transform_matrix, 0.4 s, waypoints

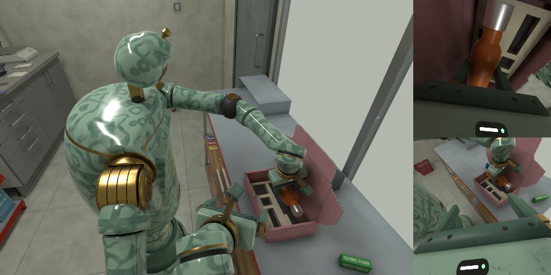R 324 -268 280, 40 76 -52, 90 -42 8, 110. L 538 -69 91, 17 20 -96, -98 -10 -19, 53. Base. Camera 247 -584 722, 3 81 -59, 100 -6 -4
right matrix: 0.161 0.904 0.396 0.324 0.502 -0.421 0.756 -0.268 0.850 0.077 -0.521 0.280; gripper: 0.110
left matrix: 0.133 -0.976 0.171 0.538 -0.975 -0.098 0.200 -0.069 -0.178 -0.193 -0.965 0.091; gripper: 0.053
base: 0.000 0.000 0.000

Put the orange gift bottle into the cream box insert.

right matrix: 0.160 0.904 0.396 0.324 0.501 -0.420 0.757 -0.268 0.851 0.077 -0.520 0.280
left matrix: 0.132 -0.976 0.172 0.537 -0.976 -0.097 0.196 -0.069 -0.174 -0.194 -0.965 0.086; gripper: 0.043
